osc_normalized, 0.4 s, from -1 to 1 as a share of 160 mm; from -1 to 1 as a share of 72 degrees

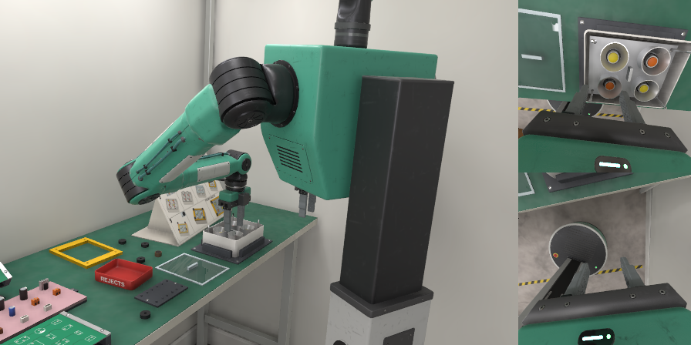R 345 -151 180, 0 0 -100, 50 -87 0, 56. L 508 13 98, 0 0 -100, 42 -91 0, 56. Base. Camera -737 696 635, 83 -51 -24, -51 -86 6

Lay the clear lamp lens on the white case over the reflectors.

[0.000, 0.002, 0.000, 0.000, 0.000, 0.000, -0.01, -0.103, 0.294, 0.046, -0.002, -0.003, -0.349, -0.01, 0.000, 0.000, 0.000]
